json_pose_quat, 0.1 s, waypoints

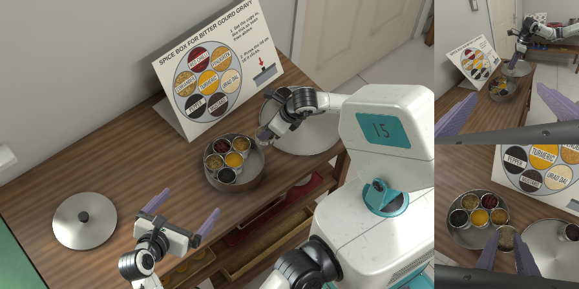R 537 -21 139, 38 17 -91, 42 -91 1, 30. L 365 332 322, 45 -77 -44, -85 -52 4, 128. Base. Camera -332 661 1785, 46 -27 -84, -54 -84 -2
{"right": {"position": [0.537, -0.021, 0.139], "rotation": [0.044, -0.954, -0.209, -0.211], "gripper": 0.030}, "left": {"position": [0.365, 0.332, 0.322], "rotation": [0.273, 0.748, -0.404, 0.451], "gripper": 0.128}, "base": [0.000, 0.000, 0.000]}

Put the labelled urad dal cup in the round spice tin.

{"right": {"position": [0.533, -0.002, 0.140], "rotation": [0.050, -0.950, -0.224, -0.212], "gripper": 0.031}}
